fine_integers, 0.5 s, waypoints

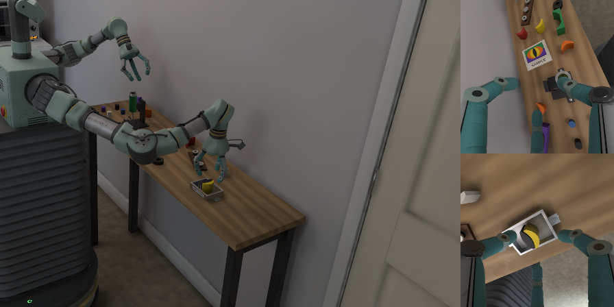R 475 -574 92, 0 4 -100, -87 -50 -2, 70, tips 0 -43 147, 38 22 147, -37 22 147. L 547 95 221, 14 -61 -78, -98 -18 -4, 66, tips 0 42 147, 35 -20 147, -35 -20 147. Base. Camera -507 -1774 971, 59 67 -46, 78 -61 11
47493,-57389,9237,-26923,15521,334,7015,0,-4267,14663,3766,2169,14694,-3732,2155,14672,54672,9529,22091,20196,-17049,7457,6556,0,4188,14677,3475,-2028,14651,-3474,-2028,14652,0,0,0

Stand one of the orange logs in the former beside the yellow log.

47513,-57433,9231,-26924,15528,331,7044,0,-4289,14666,3678,2146,14687,-3770,2164,14676,47178,-2969,18204,17610,-22577,6216,6709,0,4105,14683,3589,-2122,14697,-3588,-2122,14697,5,-14,3
